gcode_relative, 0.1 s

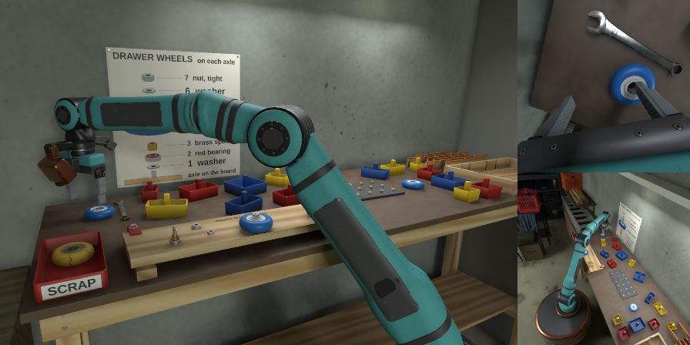R 829 500 48, 0 -1 -100, -86 -50 0, 96. Base. Camera -185 670 345, 78 -58 -24, -59 -80 1

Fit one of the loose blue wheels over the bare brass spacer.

G91 G1 X-11.5 Y-4.4 Z-0.3
